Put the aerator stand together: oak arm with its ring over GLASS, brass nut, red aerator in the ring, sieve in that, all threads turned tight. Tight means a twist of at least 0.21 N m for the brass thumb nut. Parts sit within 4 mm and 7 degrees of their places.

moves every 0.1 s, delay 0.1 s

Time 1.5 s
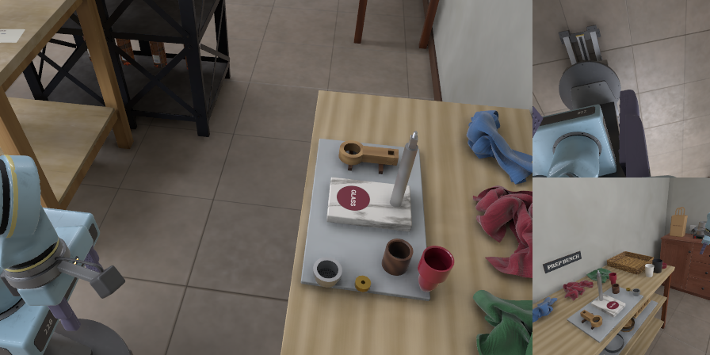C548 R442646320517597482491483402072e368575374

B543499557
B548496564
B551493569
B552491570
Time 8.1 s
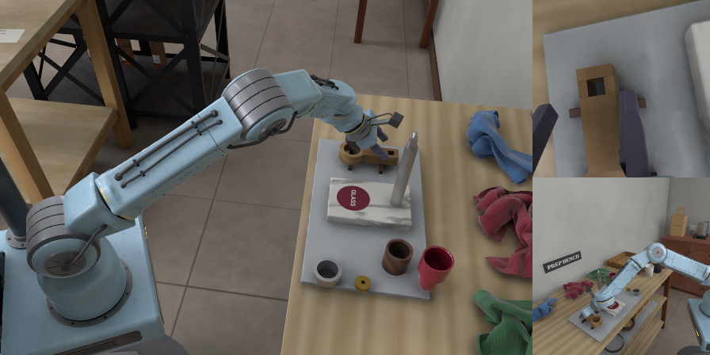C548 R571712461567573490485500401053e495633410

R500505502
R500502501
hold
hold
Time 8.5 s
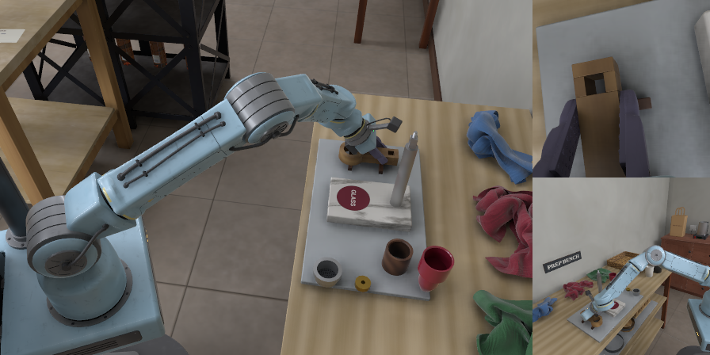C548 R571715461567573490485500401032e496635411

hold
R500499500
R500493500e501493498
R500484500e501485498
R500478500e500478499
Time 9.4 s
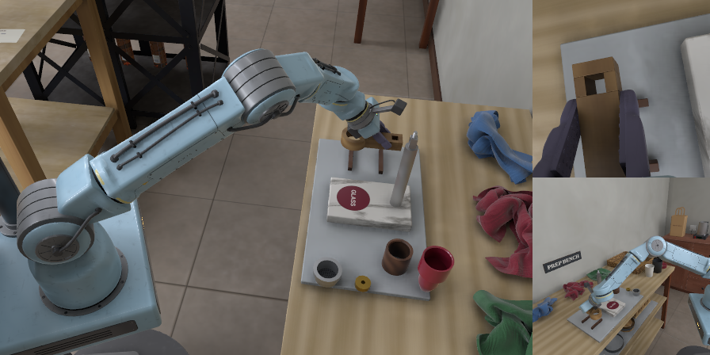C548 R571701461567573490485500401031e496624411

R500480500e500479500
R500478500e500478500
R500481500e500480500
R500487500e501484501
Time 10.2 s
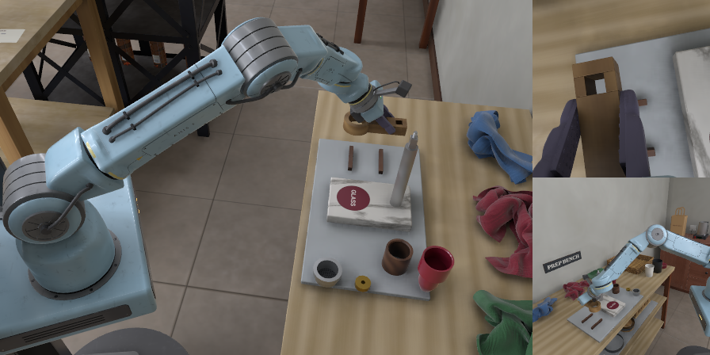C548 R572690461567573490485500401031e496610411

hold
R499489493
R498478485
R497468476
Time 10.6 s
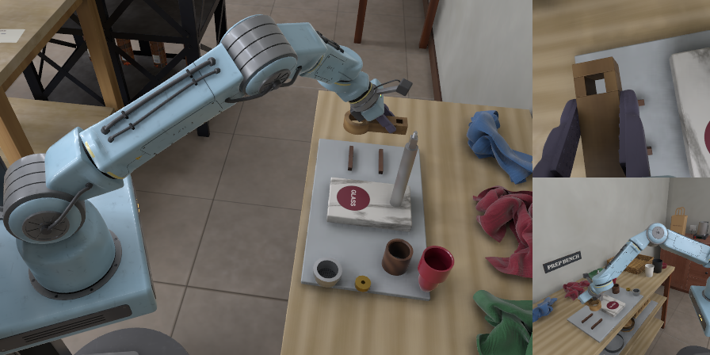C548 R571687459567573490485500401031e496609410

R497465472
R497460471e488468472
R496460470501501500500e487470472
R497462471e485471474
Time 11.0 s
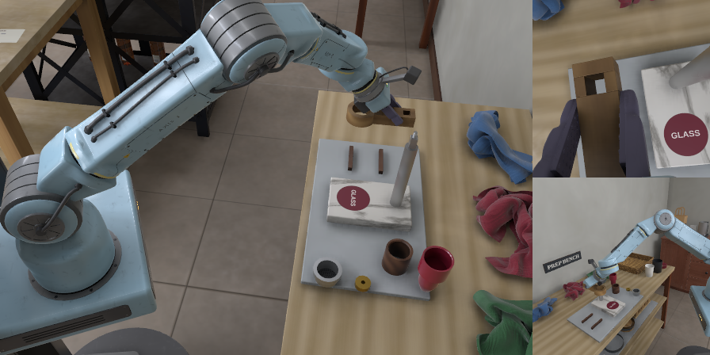C548 R570671447568573490486500401031e491595400

R497462472e484473476
R498469477e487480481
R498478483e490486487
R499489491e495493494
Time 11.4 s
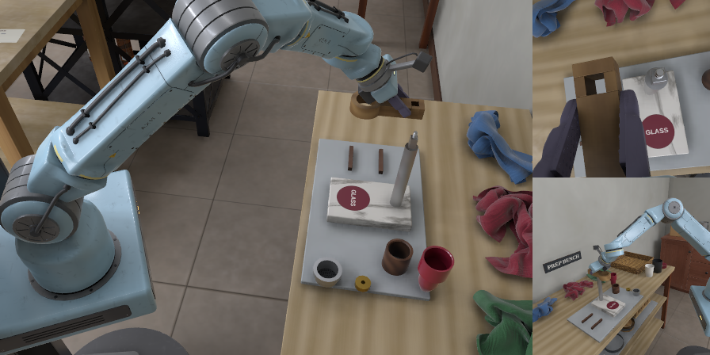C548 R569656436568573490485500401031e485584389

Re499498499
hold
R500500501
R500500499
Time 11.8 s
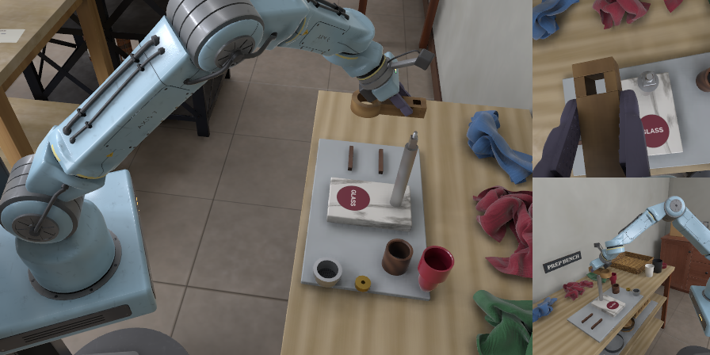C548 R568655435567573490485500401031e484582388

R500501491
R499502482
R498502478
R499503480
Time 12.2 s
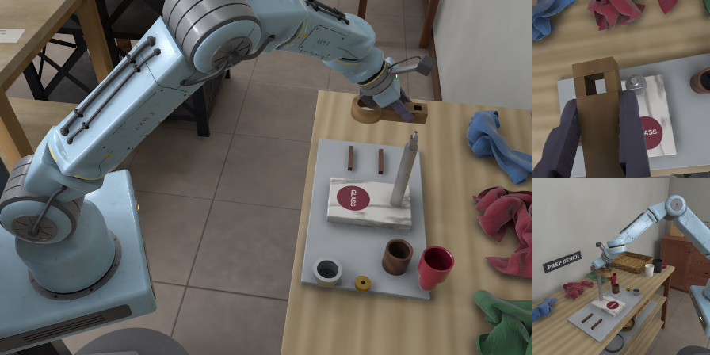C548 R568655430568573490485500401031e483581385

R499506486
R499509492
R500510497
R500510500
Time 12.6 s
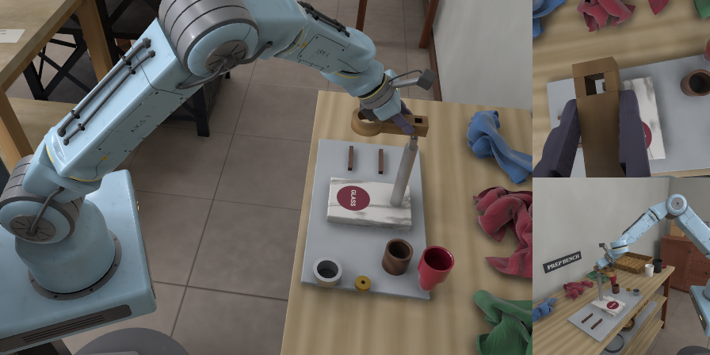C548 R568658424568573490485500401031e482580382

R500507501
hold
hold
hold
R500500500
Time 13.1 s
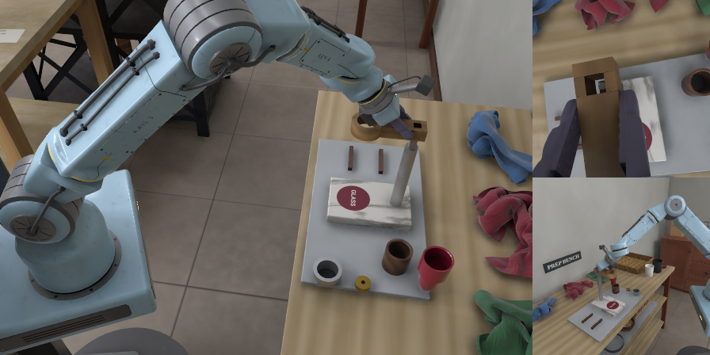C548 R568661424568573490485500401031e484581382

R499501499
R499502499
R500503500
R500505500
R500506500e504504498
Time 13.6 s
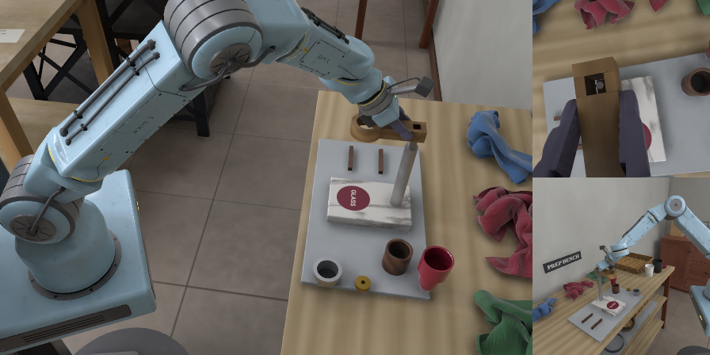C548 R568662424568573490485500401031e484581382

R500505500
R500505500
R499505500
R500505500
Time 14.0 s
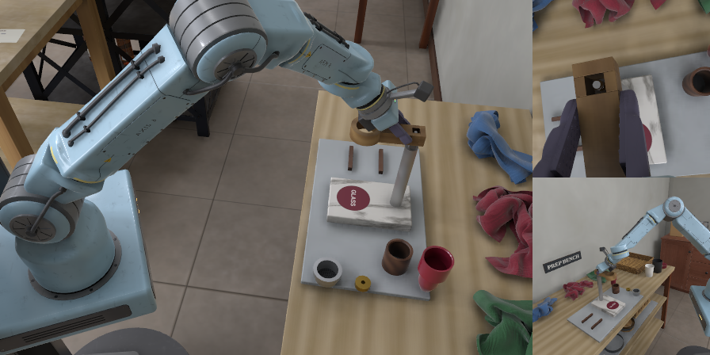C548 R568664424568573490485500401031e485583382

R500505500
R500505500
R499505500
R499505500
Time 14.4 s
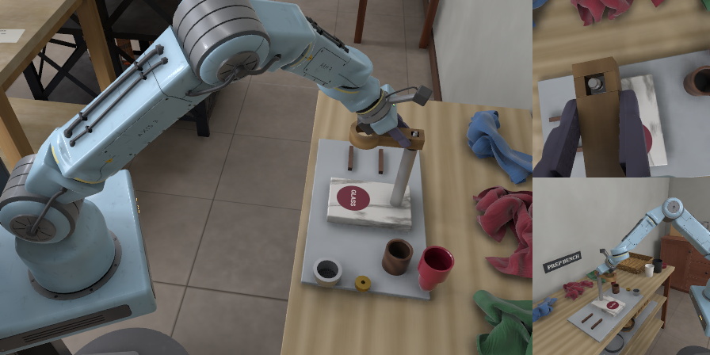C548 R568666424568573490485500401031e486584383

R500504500
hold
hold
hold
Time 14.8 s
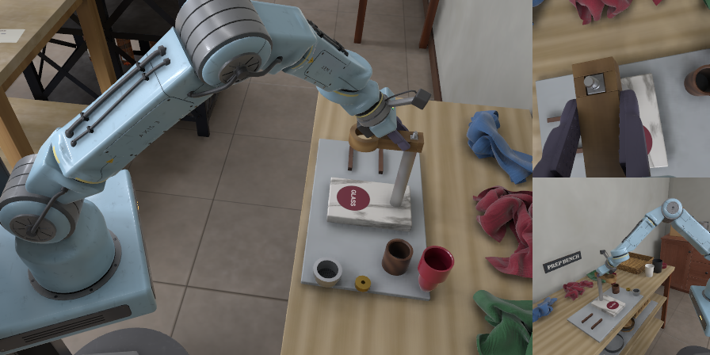C548 R568668424568573490485500401031e487584383

R499501499500500500513
hold
hold
hold
hold
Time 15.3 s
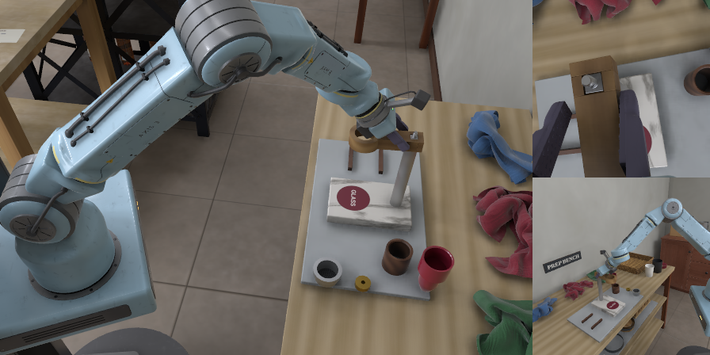C548 R568668424568573490485500401044e486584383

R500499498
R500496497
R500486498
R500476499
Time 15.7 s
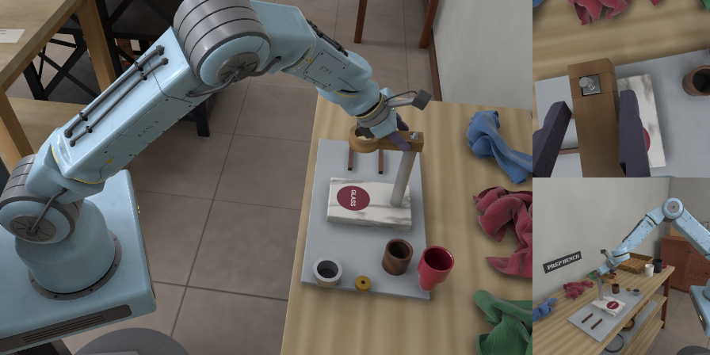C548 R568667423568573490485500401044e486584382

R500476496500501501500
R501483492500501503500
R501491486501501504500
R498499478502501505500e498498481
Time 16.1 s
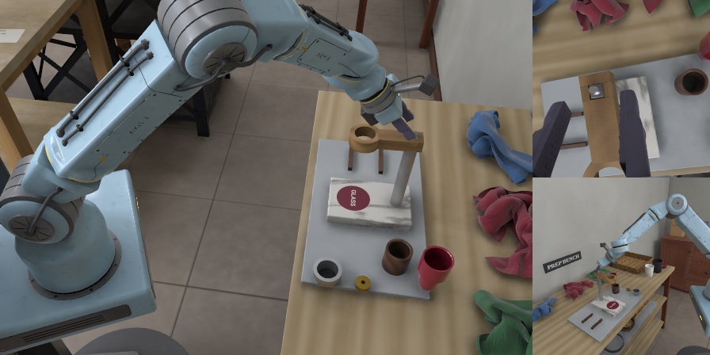C548 R568658421566575489484500401044e482579380

R493510467502502508500e500500473
R489520460503503511500
R486527459504503513500
R484531459504503515500
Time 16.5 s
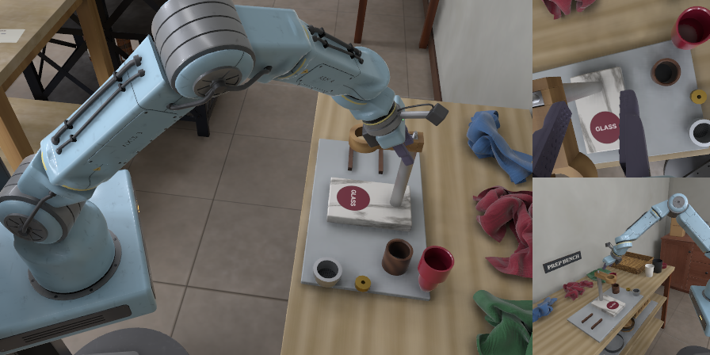C548 R564663406555583490481501402044e482579370

R482534460504504516500
R482535463504504516500
R483537465504504516500
R483539465504504516500e511526466
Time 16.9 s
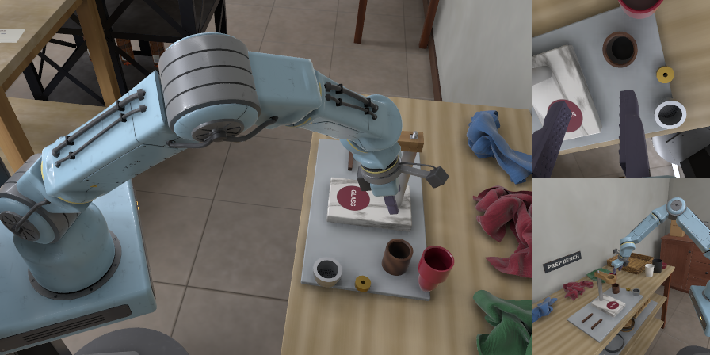C548 R557679389533594493475502403044e484584356

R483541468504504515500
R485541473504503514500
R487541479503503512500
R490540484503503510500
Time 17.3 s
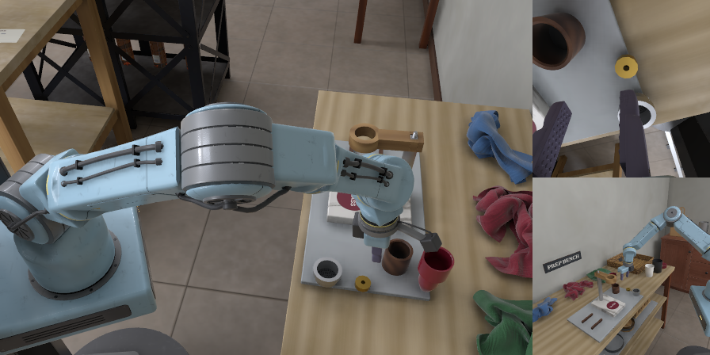C548 R550697375511599498470502405044e490596343

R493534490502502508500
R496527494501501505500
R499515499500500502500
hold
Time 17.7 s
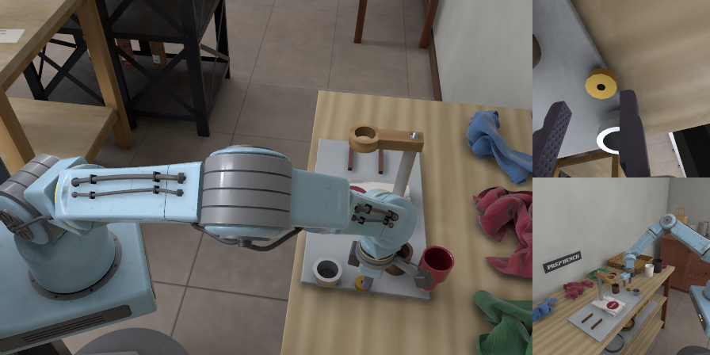C548 R548710372501600501467501406044e495607338

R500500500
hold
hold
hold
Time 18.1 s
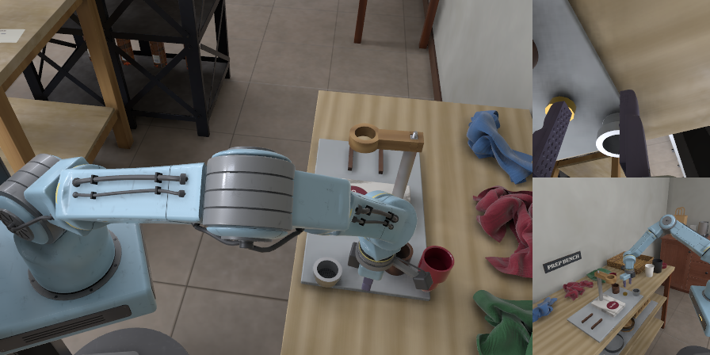C548 R548711372501600500467500406044e495608339

hold
R497503511500506500500
R494505522501512500500
R494504527500515500500
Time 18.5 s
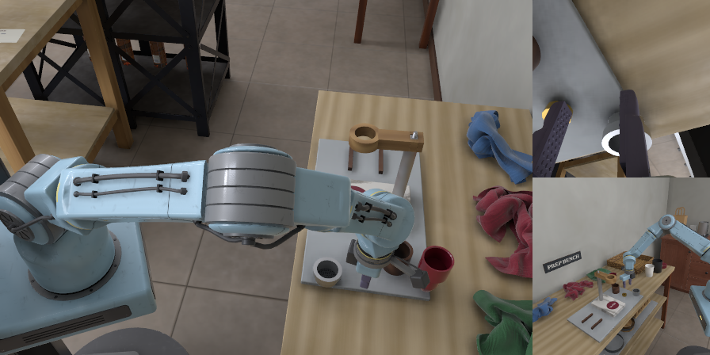C548 R547712375501600501461501408044e496608340

R494503525500516500500e506500516
R495504523500514500500
R496505519500512500500
R498510513500508500500
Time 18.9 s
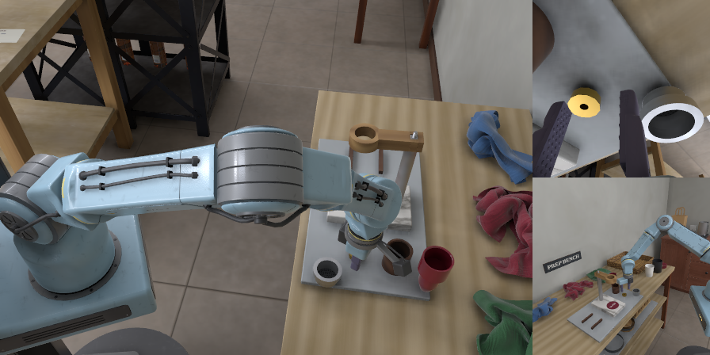C548 R544713385500600501442501419044e498608347

R499515508500505500496
R500514504
R501510502
R500509500500500501478
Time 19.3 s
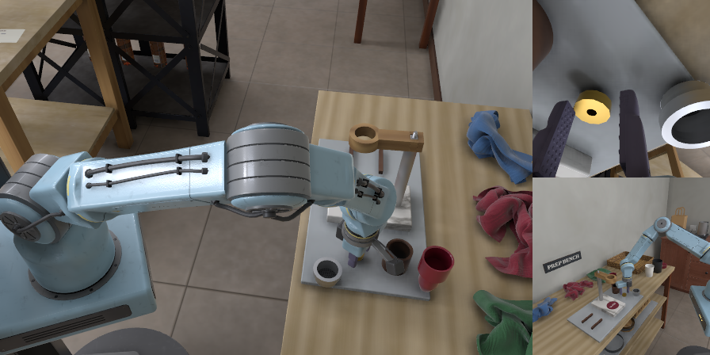C548 R545718389501600501436502423042e500610351

hold
hold
hold
hold
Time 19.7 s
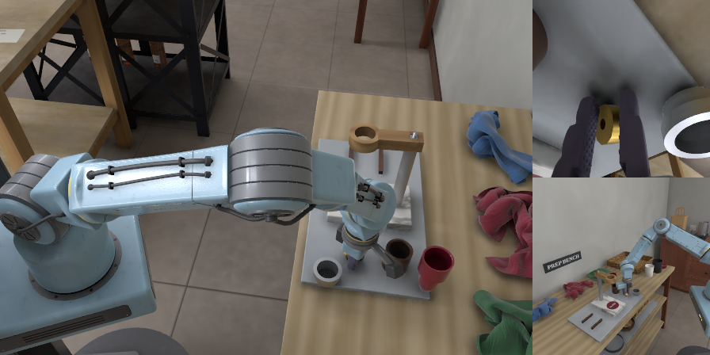C548 R544720389500600501436501423019e501612351

hold
hold
hold
R500500500500500500527
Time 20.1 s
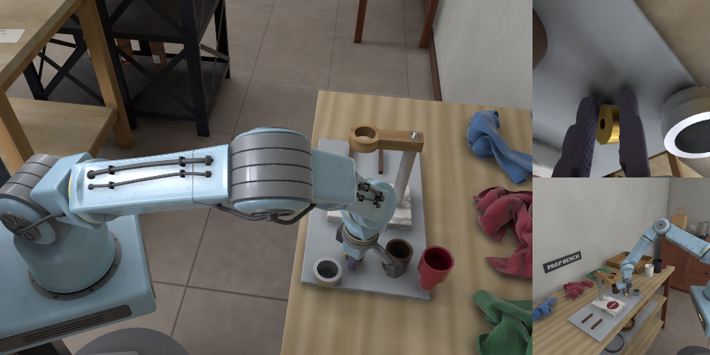C548 R544720389500600501436501423019e501612351

hold
hold
hold
hold
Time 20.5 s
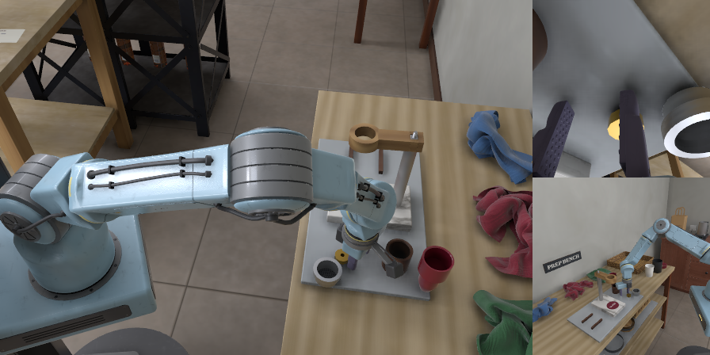C548 R544720389500600501436501423046e501612351

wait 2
R500500498
R499498495
R499490496
R500481499
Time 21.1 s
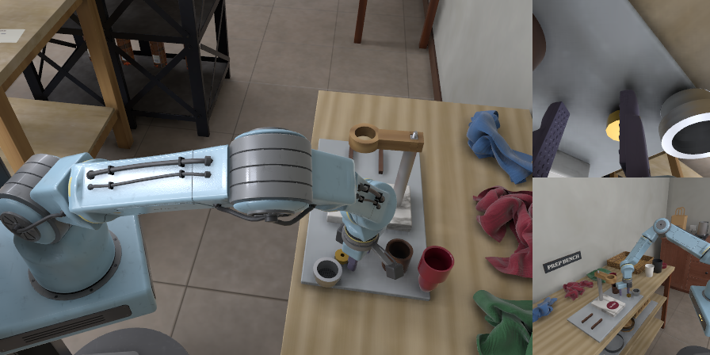C548 R544719388500600501436501423046e501611350

R500481500500497500500
R500487500500493500500
R499494501500485500500
R498497501500475500500
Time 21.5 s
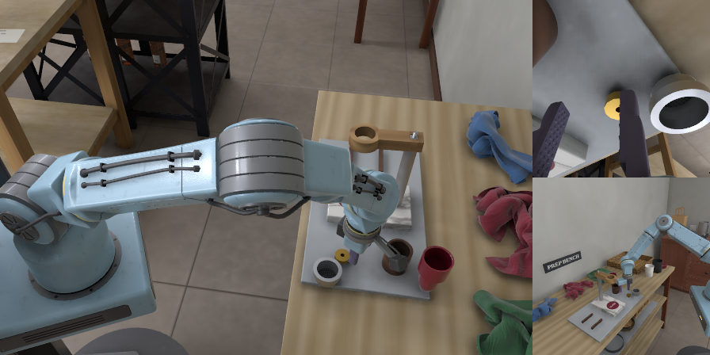C548 R544712388500600501440501420046e498607349

R497498501500469500500
R496498501500466500500
R497499501500471500500e499503493
R498499501500479500500
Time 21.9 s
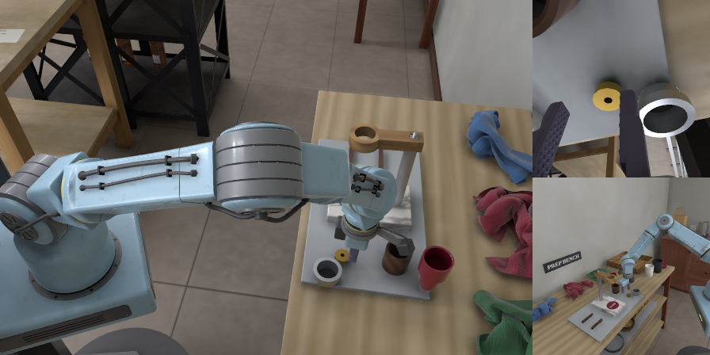C548 R543711388500600501481501402046e498607347

R499499501500488500500
hold
hold
R495508500
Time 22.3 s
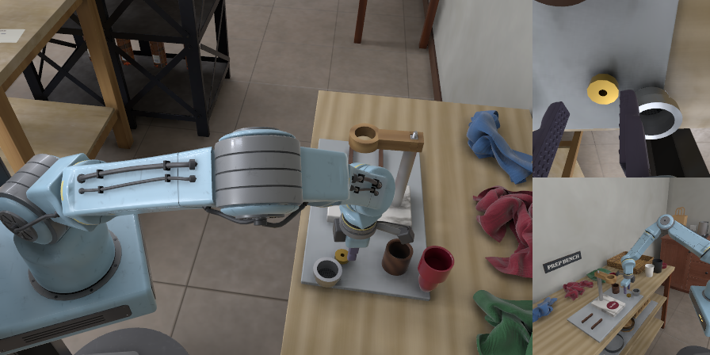C548 R542711388500600501502501400046e497607346

R491515501
R492517502
R496515502500500500494
R499512502
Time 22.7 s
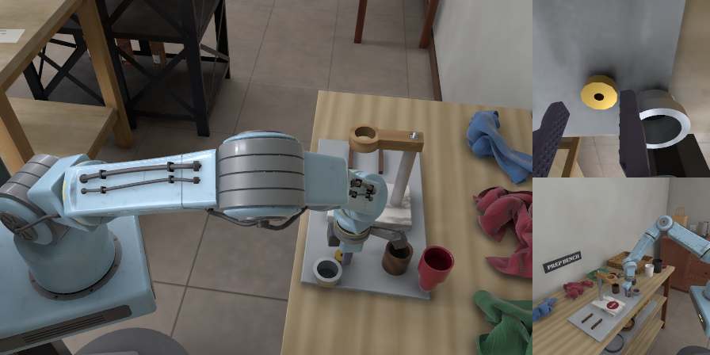C548 R540716389500600501501501400046e499609347

R500509502
hold
R500501500
R500500500500500500479
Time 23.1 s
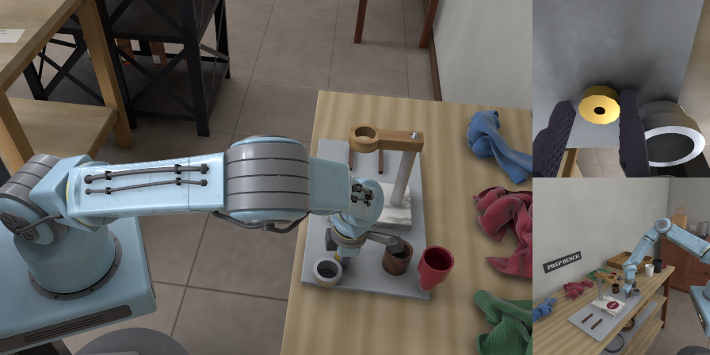C548 R539720390500600501501501400040e500612348

hold
hold
hold
hold
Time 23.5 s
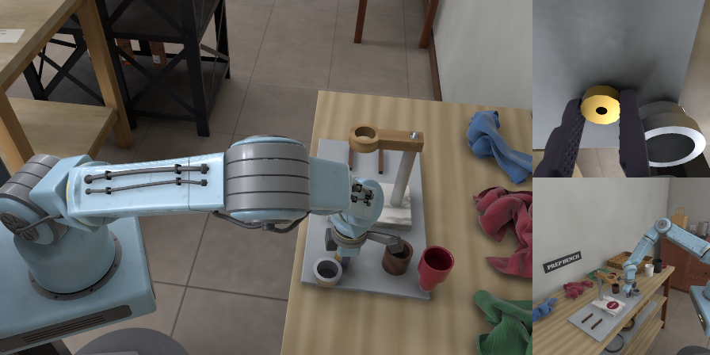C548 R539720390500600501501501400030e500612348

hold
R500487499
R501474500500501500500
R503462501500504500500e488478496
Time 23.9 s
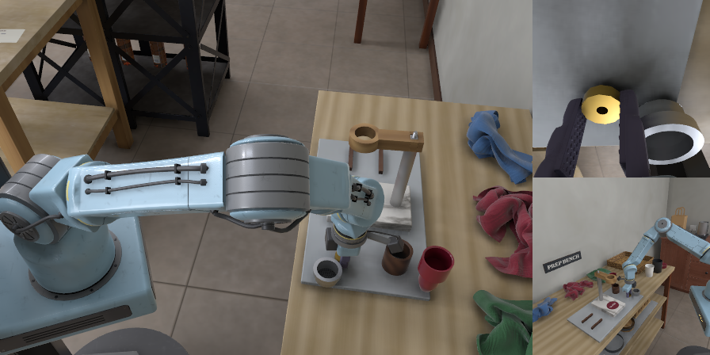C548 R539718389500600501501501400029e499610347

R506456503500505500500e487477497
R510454505500506500500
R514454508500507500500
R518456512500507500500
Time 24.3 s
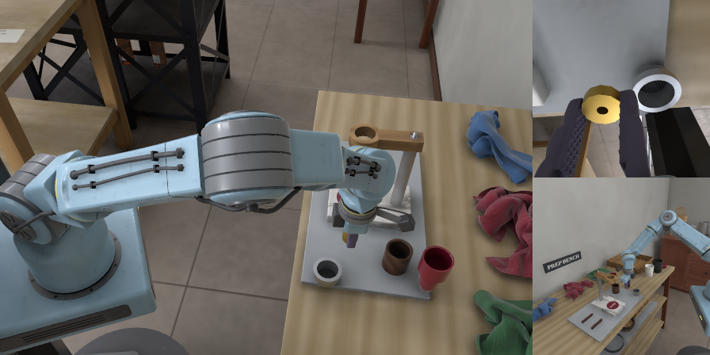C548 R542700391501600501494501400029e494600347

R520458515500507500500
R522460517499508500500
R524460520499508500500
R524463523500508500500
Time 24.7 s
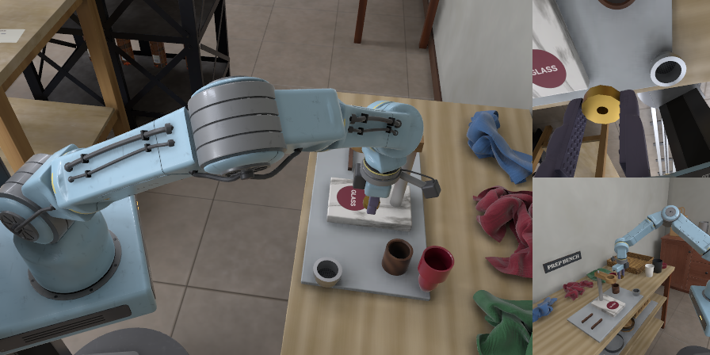C548 R550680397501600501483501401029e492594353

R523465524500508500500
R522466526500507500500
R521467529500507500500e508507530
R519470531499507500500e509510533
